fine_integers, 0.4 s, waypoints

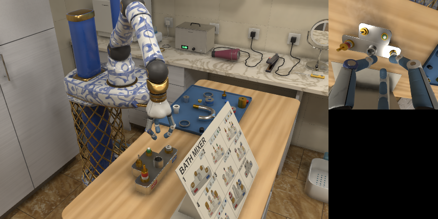R 475 -319 154, 1 0 -100, 26 97 0, 32, tips 0 -24 146, 21 12 147, -21 12 147. Base. Camera 959 -1096 810, -44 74 -52, 86 50 -2
47529,-31912,15427,4123,31096,65,3209,0,-2403,14637,2061,1218,14675,-2095,1204,14653,0,0,0

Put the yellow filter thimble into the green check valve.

45553,-17105,13448,1864,31455,71,3101,0,-2393,14637,2066,1232,14671,-2100,1217,14649,4,10,0
